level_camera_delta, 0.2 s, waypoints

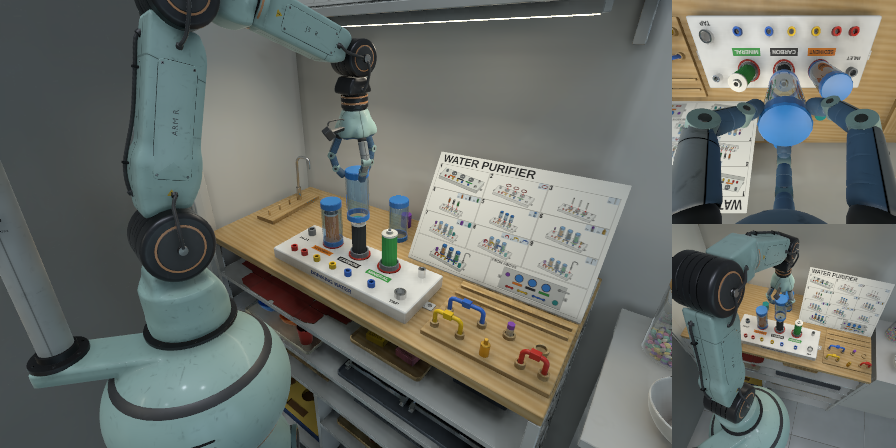R 33 320 838, 0 100 1, -32 0 95, 51, tips 0 -32 146, 30 17 146, -30 17 146. Base. Camera 591, -3 48 88, 100 5 0

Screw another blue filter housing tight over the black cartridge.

R501519501500500500485t500520492i473484488m527485488 B500500500
